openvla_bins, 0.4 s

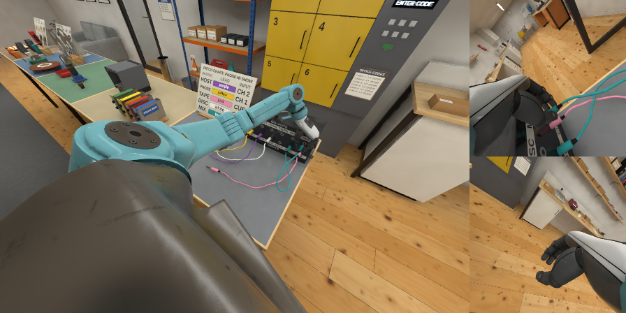R 548 353 121, 0 66 75, 81 -43 39, 24, tips 15 27 124, 23 66 125, 7 67 125. L 277 -35 651, 1 66 75, -84 -41 36, 7, tips 15 -35 124, 25 -56 126, 6 -58 125. Base. Head 55 48. Camera 1449, 0 -67 -75

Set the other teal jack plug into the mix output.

128 128 128 128 128 128 65 128 128 128 128 128 128 128 128 128 130 126 129 128 128 128 0 128 128 128 128 128 128 128 128 128 128 128 128 128 128
